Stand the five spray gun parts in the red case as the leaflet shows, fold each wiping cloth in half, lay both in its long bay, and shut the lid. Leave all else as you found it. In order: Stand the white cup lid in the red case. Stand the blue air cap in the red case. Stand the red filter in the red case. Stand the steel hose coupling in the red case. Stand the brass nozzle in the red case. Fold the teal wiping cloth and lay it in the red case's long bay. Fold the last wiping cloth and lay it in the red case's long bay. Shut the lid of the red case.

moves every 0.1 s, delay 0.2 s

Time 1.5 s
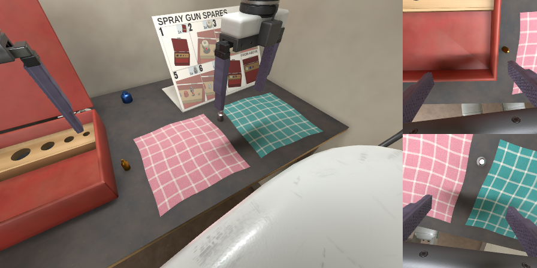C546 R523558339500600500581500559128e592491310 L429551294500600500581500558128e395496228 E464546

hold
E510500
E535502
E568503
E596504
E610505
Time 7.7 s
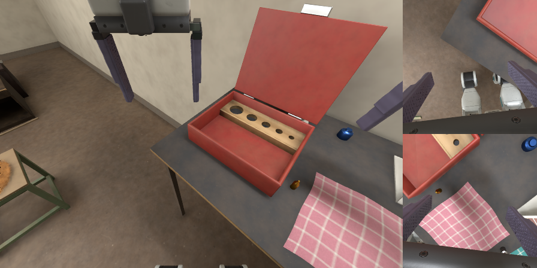C548 R596556307490599510599510505128e627500230 L478550323500600500600500500128e412496289 E500548

R528513505506492506500e513533489
R524517506507490506500e512536493
R518521508507488505500e510537498
R512524511507486505500e507534504
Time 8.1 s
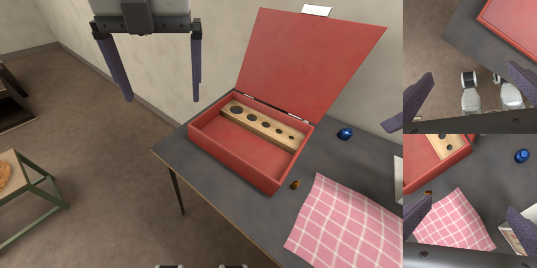C548 R608561310478596518596519518128e633515225 L478550323500600500600500500128e412496289 E500548

R506525514506485504500e506535510
R499525517506483503500e504534516
R493524520507482502500
R489523520506481501500e499527522 Le500501500
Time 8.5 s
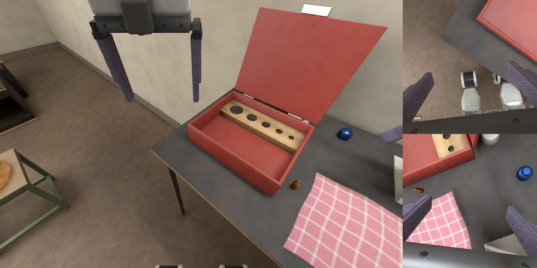C548 R611571315468592521589522539128e635527227 L478550323500600500600500500128e412496289 E500548

R485520521506480500500e498523526
R483516523507480499500e496518527
R482514521506481498500e495512526
R483510519505483497500e494509525
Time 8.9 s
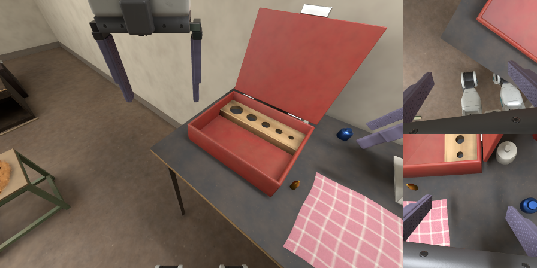C548 R605581325460590518571518568128e635541240 L478550323500600500600500500128e412496289 E500548

R485507518505485496500e494505522
R487505515505487497500e495501518
R489503512504489497500e495501516
R491501509503492498500e496500513
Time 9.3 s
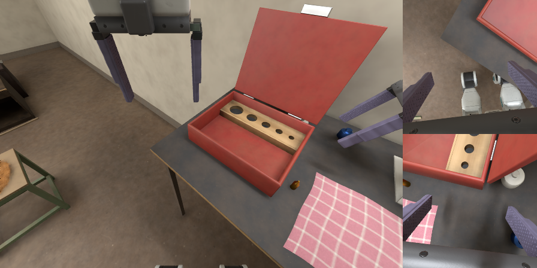C548 R598584333460590515553510584128e632543250 L478550323500600500600500500128e412496289 E500548

R494501506502495499500e498499506
R498500503501498499500
hold
R500500500
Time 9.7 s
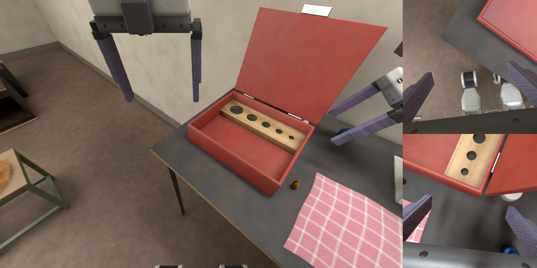C548 R595585336461591514545506589128e631543254 L478550323500600500600500500128e412496289 E500548

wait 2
R506502505501498500460 L493505498
R512505511502496500460 L484510497
R516508521503493501460 L472517495
R519510530504490502469 L464522493
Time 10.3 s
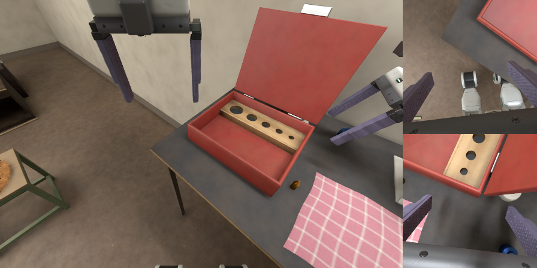C548 R597585337460591514544505590127e630544256 L476552323500600500600500500128e409497288 E500548

R516511536504489502500 L460525492
R510511537504489502500 L460525493e465514483
R499508532503491502500 L459525492
R490504525502494502500 L459524492
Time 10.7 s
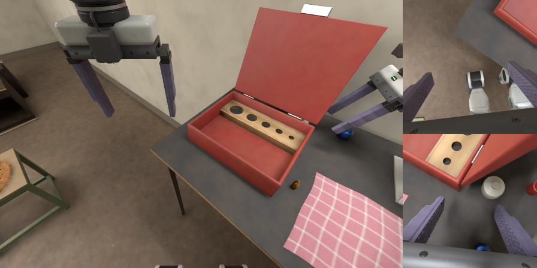C548 R603589348456589513532502595086e624546266 L463560320500600501600500500128e397502284 E500548

R487502519501496501500 L460524492
R489501514501497500500 L463523492
R493500507 L470518494
R498500502500500500500 L479512496
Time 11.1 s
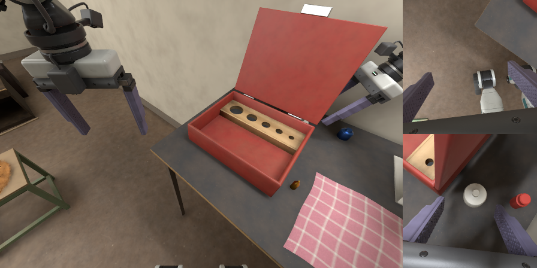C548 R600591360451587510521500598086e612544282 L443572316501600500600499500128e379512273 E500548

L490506498
L497502499
hold
hold
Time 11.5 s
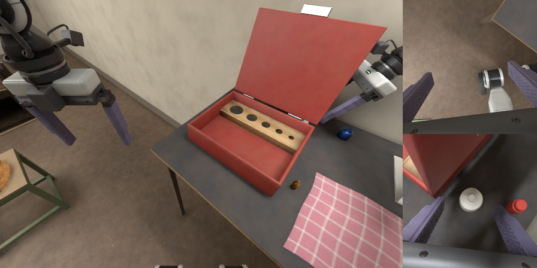C548 R599592361451587510520500598086e612544283 L435577315500600500600500500128e376515269 E500548

R495509502500500500488
R489518504
R486523505
R487523504
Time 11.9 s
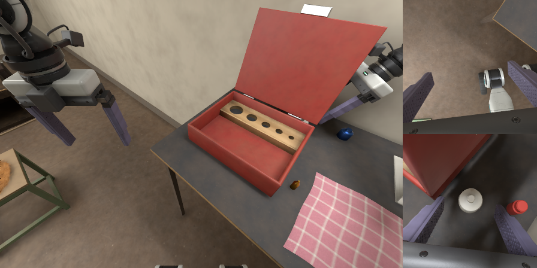C548 R598594362451587510520500598086e612545283 L435577315500600500600500500128e376515270 E500548

R488522503
R490518502
R494510501
R498503500
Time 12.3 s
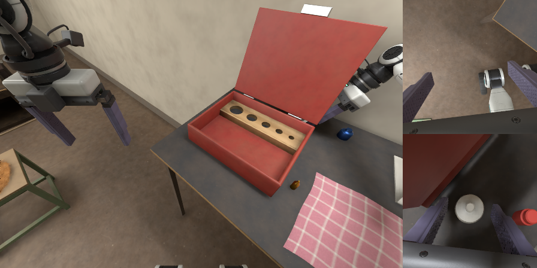C548 R592604363451587510520500598074e610550283 L435576315500600500600500500128e376515269 E500548

hold
R500500500500501500475
hold
R500500500500500500500
hold
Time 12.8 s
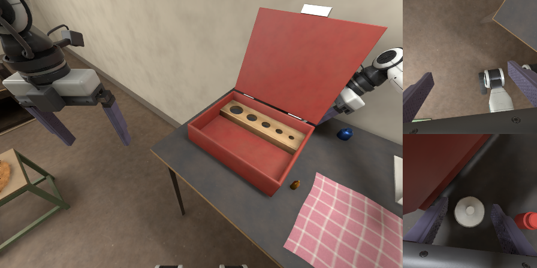C548 R591605363451587510521500598074e610552283 L435577315500600500600500500128e376515269 E500548

hold
hold
R504492499500502500500
R509485497500504499500
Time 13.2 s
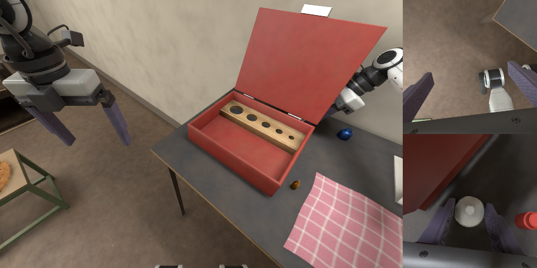C548 R591605363451587510521500598051e610551283 L435577315500600500600500500128e376515269 E500548

R515485492500506498500e516493486
R520488488499509498500e520494480
R524486481499512498500
R524483473499514497500
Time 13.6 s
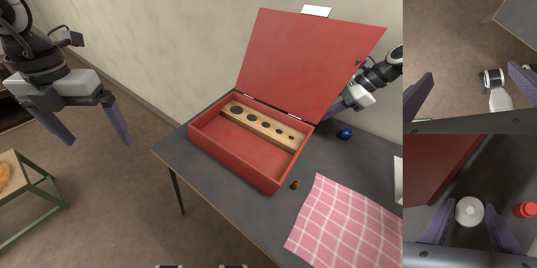C548 R596600361454588513528500596051e614550280 L435577315500600500600500500128e376515269 E500548

R516477464499515497500
R505473460498516497500
R490472460498517498500
R477473465498518499500
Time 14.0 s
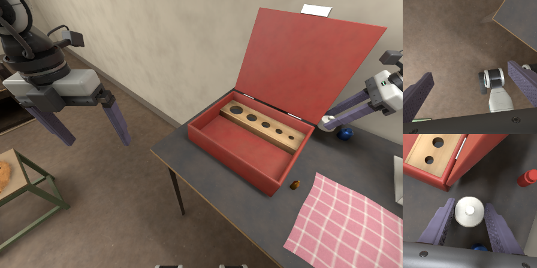C548 R604590346463590522551499586051e629546258 L435577315500600500600500500128e376515270 E500548

R465478475499518500500
R457483487500518501500
R452489502500518502500
R451496514500517502500e491505529
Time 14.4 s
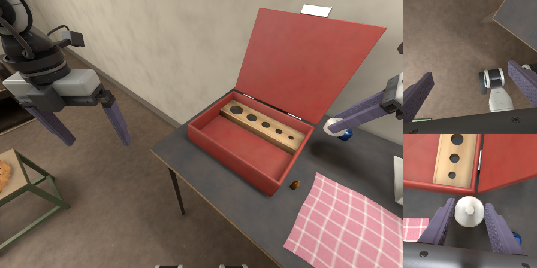C548 R590581335472591531573499569051e633541246 L435577315500600500600500500128e376515270 E500548

R452503523500516502500e485509538 Le501497499
R454505528501516502500
R456508531502515502500
R458510532502515501500
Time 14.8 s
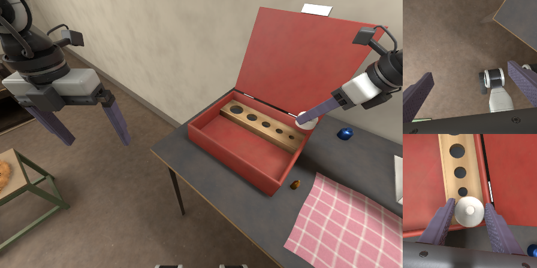C548 R570581344479590538588500548051e627545262 L435576315500600500600500500128e376514269 E500548

R459510533502515501500
R459510534502515501500
R461511535502515501500
R463512536502515500500
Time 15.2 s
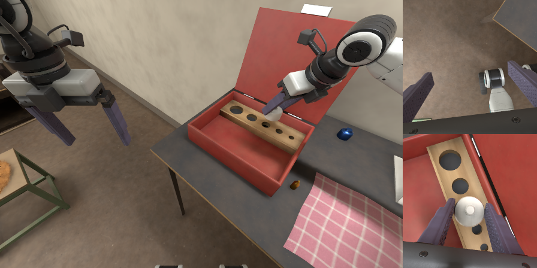C548 R554584356486589543595500530051e617548276 L435576315500600500600500500128e376514269 E500548

R469512533503514500500
R474512530503513500500
R481510525502512501500
R486509519502510500500
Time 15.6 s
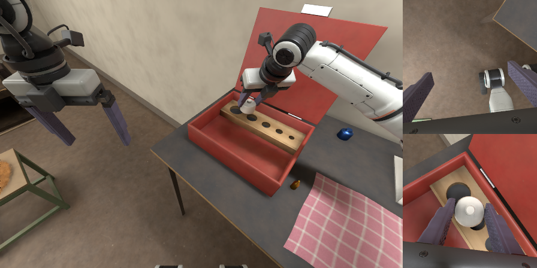C548 R539590371496588548600500509051e599551292 L435576315500600500600500500128e376514269 E500548

R494505511502506500500
hold
R501500500
hold
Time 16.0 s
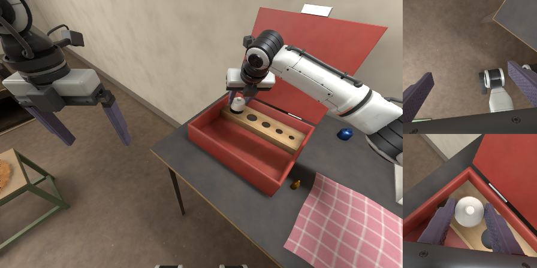C548 R534592378502587550600500497051e588552297 L435576315500600500600500500128e376514269 E500548

R500501500
R500504501
R499508502
R499509502e500500500
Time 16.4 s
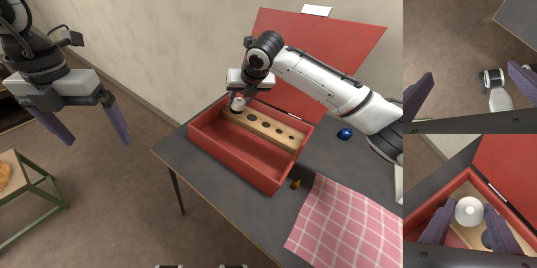C548 R534593378501587550600500497051e588553297 L435576315500600500600500500128e376514269 E500548

R499509501
R500508500
R500509500
R500508500
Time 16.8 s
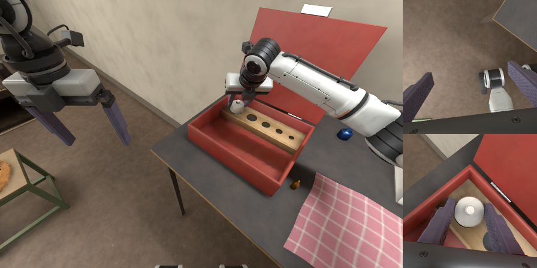C548 R533597379501587550600500497051e588554297 L435576315500600500600500500128e376514269 E500548

R501507500
R500504500
R500502500
hold
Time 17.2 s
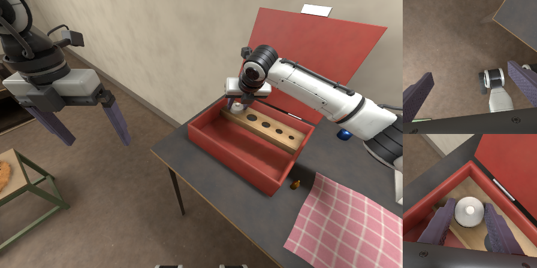C548 R533600379501587550600500497051e588555296 L435577315500600500600500500128e376514269 E500548

hold
R500501500500500500508
hold
hold
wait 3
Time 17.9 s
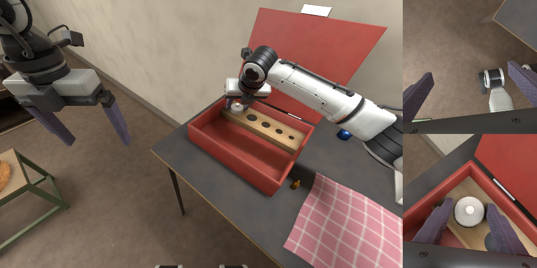C548 R533600379502586550600500497059e588555296 L435577315500600500600500500128e376514269 E500548

R500490500
R501480499
R504475496499501500500
R508479491499502500513
R512484486499502500500
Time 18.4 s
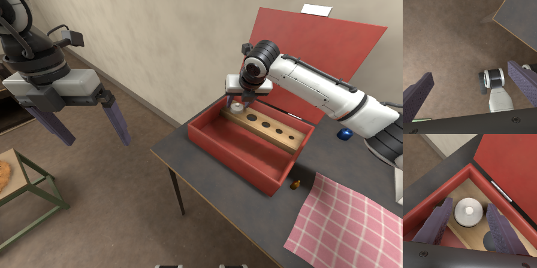C548 R534595378502587550600500497059e589552297 L435577315500600500600500500128e376514269 E500548

R517489482498503500500
R525491476497504500500
R532491469497504501500
R537492466497504501500e535496478
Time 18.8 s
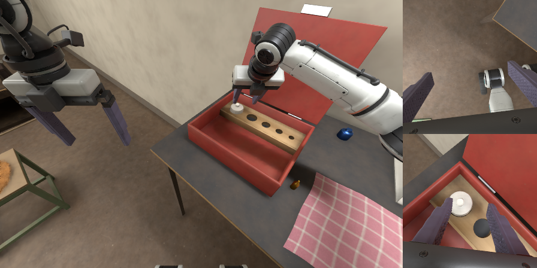C548 R540588371504588548600500493071e596551294 L435577315500600500600500500128e376514269 E500548

R540494466497504500500e535495475
R542495467497505500500e534496472
R543496467497505500500e533496469
R543497469497504500500e531494467
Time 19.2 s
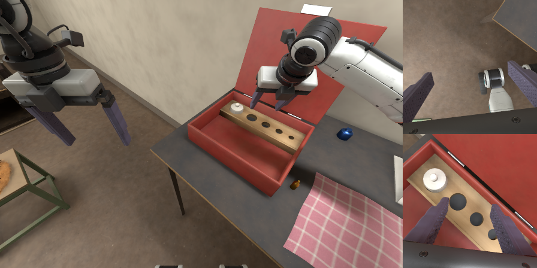C548 R556585357506589545599500487072e611549283 L435577315500600500600500500128e376514269 E500548

R544498471496504500500
R546499473496504500500
R548500476497504501500
R549501482497504501500
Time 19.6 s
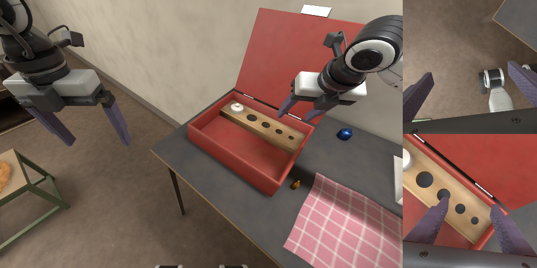C548 R575584344508591540598500480072e624547267 L435577315500600500600500500128e376514269 E500548

R549502487497504500500
R548504494498505500500
R547505501498505500500
R545507510498504500500
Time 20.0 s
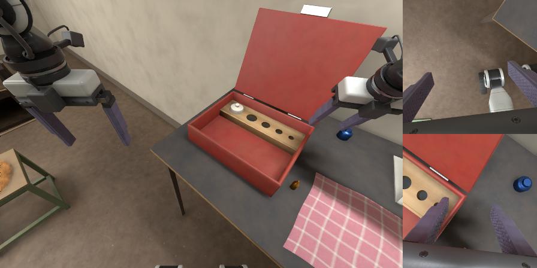C548 R596584336509593537597500474072e632543251 L435577315500600500600500500128e376514269 E500548

R543508517499504500500
R542509523499505500500
R539510526499505500500
R531508524499505500500
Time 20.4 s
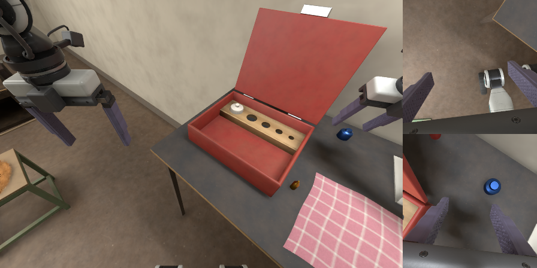C548 R616587341511594534595500468072e632543251 L435577315500600500600500500128e376514269 E500548

R521506518
R510502510
R503500504501501499500
hold
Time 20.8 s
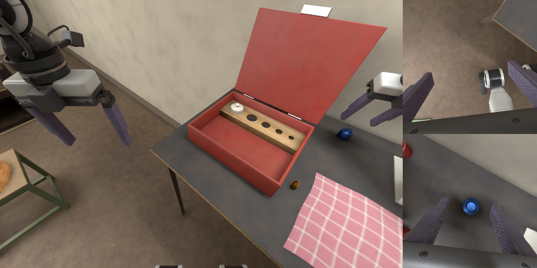C548 R627590350512594531593501463072e630545256 L435577315500600500600500500128e376514269 E500548

hold
R500510499500500500488
R500520499
R500526499e502502495
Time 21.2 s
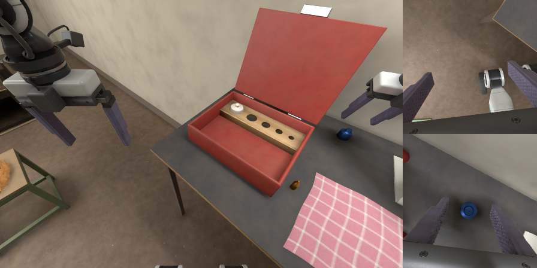C548 R628591351513594532593500462072e629546257 L435577315500600500600500500128e376514269 E500548

R500527499
R500523500
R500520500
R500512500
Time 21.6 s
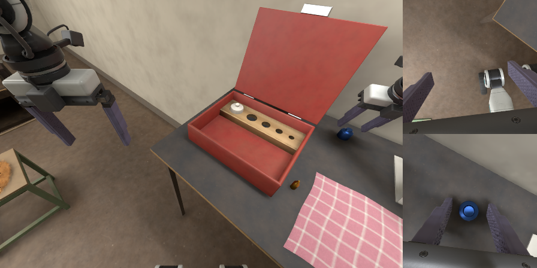C548 R628600350513594532593500462060e630546255 L435576315500600500600500500128e376514269 E500548

hold
hold
R500500500500500500475
R500500500
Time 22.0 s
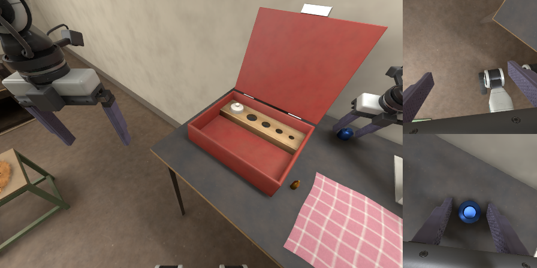C548 R628606350513594532593500462060e630548255 L435576315500600500600500500128e376514269 E500548

hold
hold
hold
hold
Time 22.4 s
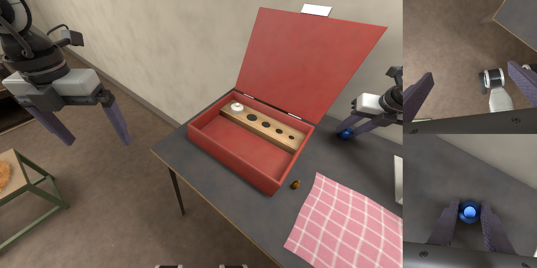C548 R628606350513594532593500462037e630548255 L435576315500600500600500500128e376514269 E500548

R496490498
R490479494
R479472486499500500500
R468470479
R461471476499499500500
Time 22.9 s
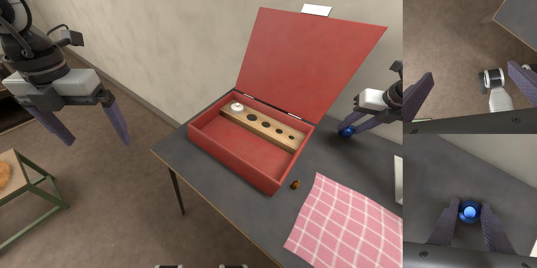C548 R625600348513594532593500462037e630547254 L435576315500600500600500500128e376514269 E500548

R458472476
R455474481498500501500
R451476487
R448481495e488500529
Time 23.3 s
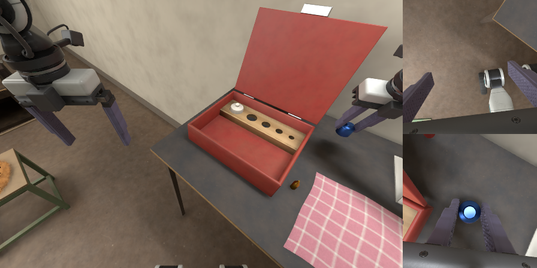C548 R606586338513594531593500463037e631544254 L435576315500600500600500500128e376514269 E500548

R448485504
R449493515
R449502522e472501543
R451508527e471497539
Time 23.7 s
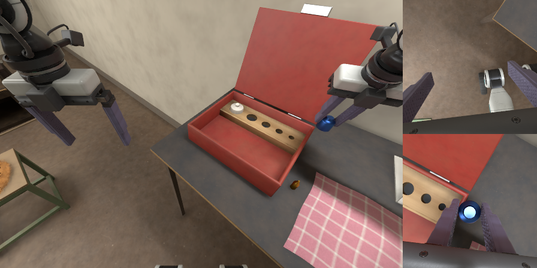C548 R584580339512595530593500463037e623545269 L435576315500600500600500500128e376514269 E500548

R454511529501500500500
R456514530
R458516531
R461517531501500500500
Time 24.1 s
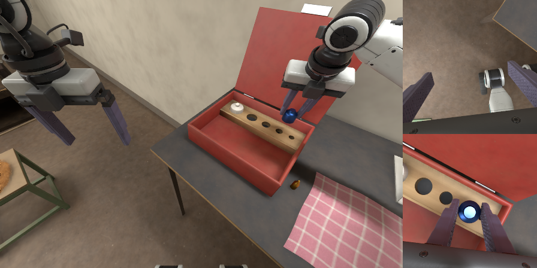C548 R563584351513595530593499462037e609545286 L435576315500600500600500500128e376514269 E500548

R466517530502500500500
R475515525
R484512518
R492507510
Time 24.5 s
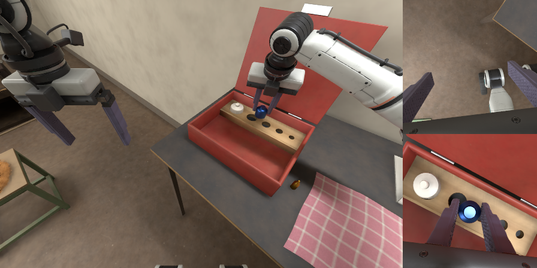C548 R549591364513594530593499462037e594547295 L435576315500600500600500500128e376514269 E500548

hold
R500500500501500500500
hold
hold
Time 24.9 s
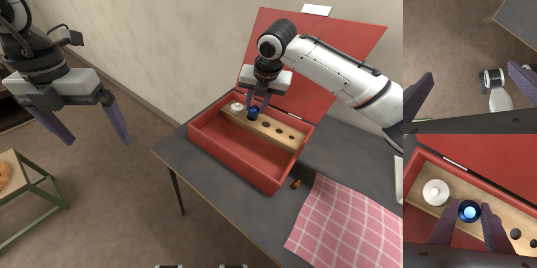C548 R546593366513594531593500462037e591548296 L435576315500600500600500500128e376514269 E500548

R501504501
R501508502
R501509501
R500508500
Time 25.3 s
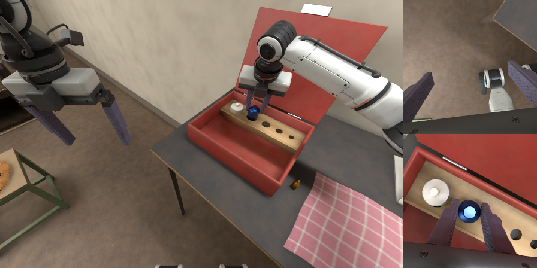C548 R547595367513594531593500462037e592549296 L435576315500600500600500500128e376514269 E500548

R500508500
R500508500
R500507500
R500507500
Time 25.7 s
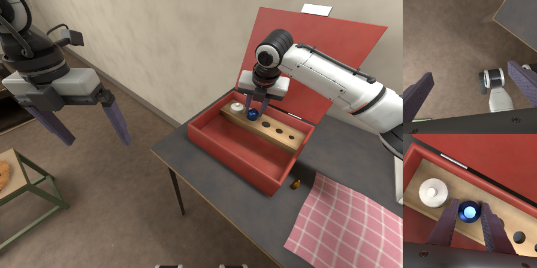C548 R547598367513594531593500462037e592550296 L435576315500600500600500500128e376514269 E500548

hold
hold
R500500500
hold
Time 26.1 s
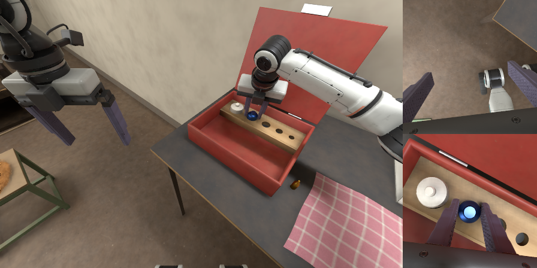C548 R547600367513594531593500462037e592551296 L435576315500600500600500500128e376514269 E500548

R500500500500500500508
hold
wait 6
R500489500e501491501
R501479499500499500500
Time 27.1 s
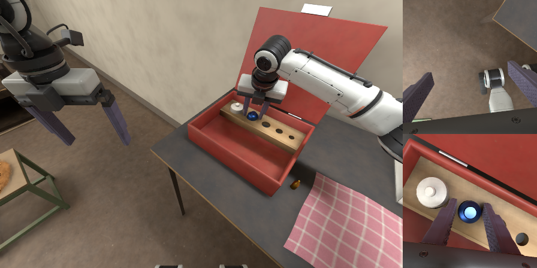C548 R547600367513594531593500462045e592551296 L435576315500600500600500500128e376514269 E500548

R505477495501497500500
R510481490501496500518
R514485487502494499500
R517488483502493499500
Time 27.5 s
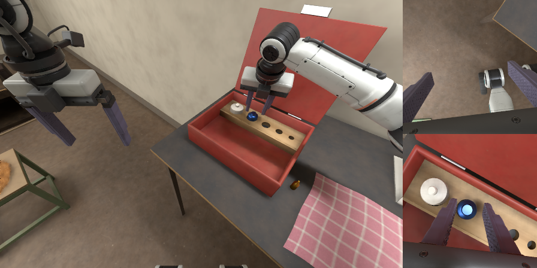C548 R548593365512594533594500465045e594548295 L435577315500600500600500500128e376514269 E500548

R524489477502492499500
R532489471502490499500
R537490467502489500500
R540492467503488500500
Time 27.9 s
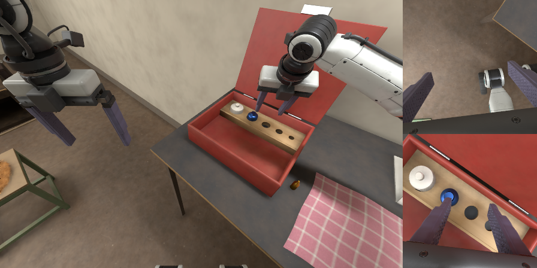C548 R559587355509592538598500478063e609547285 L435577315500600500600500500128e376514269 E500548

R543494471503488500500
R544496475503488499500
R545498481503488499500
R546500488503488500500
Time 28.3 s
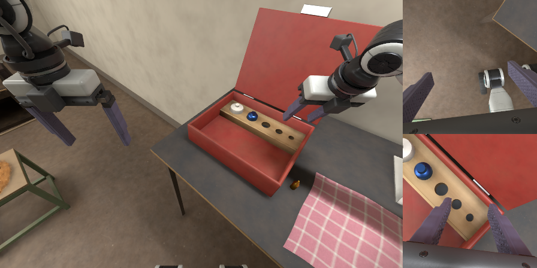C548 R577584342502590544600500496063e627544262 L435577315500600500600500500128e376514269 E500548

R548502496503488501500
R548504504504488501500
R544506515505487500500
R538508524505487500500
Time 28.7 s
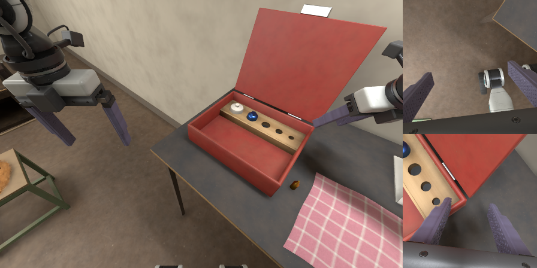C548 R598584340492587548599501514063e635539240 L435577315500600500600500500128e376514269 E500548

R529509535505487501500
R520509544505488501500
R510508550505488501500e489514539
R500506552505489501500
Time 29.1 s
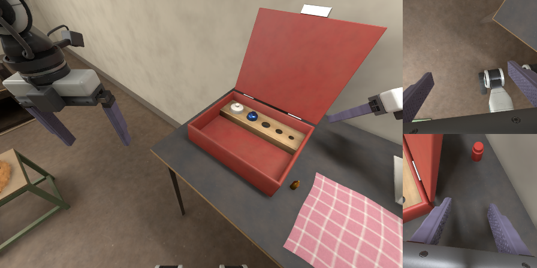C548 R611588354481583552594501533063e633542245 L435577315500600500600500500128e376514269 E500548

R492503547505491501500
R487503540504493501500
R484501535503494500500
R482500530503495500500
